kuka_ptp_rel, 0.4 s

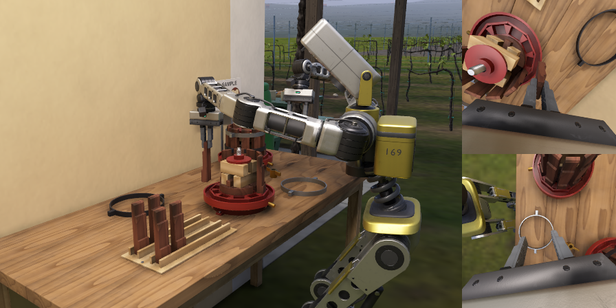R joints 138 68 -106 126 -50 87 150, 300 -195 272, 1 32 -95, 100 0 1, 48. L joints 103 7 -89 49 -82 100 -44, 561 57 216, 0 0 -100, 100 5 0, 11. Torso joints 351. Base. Camera -100 1476 598, 36 -90 -26, -93 -37 -1

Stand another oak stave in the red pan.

R: PTP_REL {A1 -0.05, A2 0.04, A3 -0.03, A4 -0.02, A5 -0.05, A6 -0.01, A7 -0.06}
L: PTP_REL {A1 0.42, A2 6.11, A3 -1.26, A4 15.62, A5 2.10, A6 -2.21, A7 9.03}
L: GRIP(0.0)
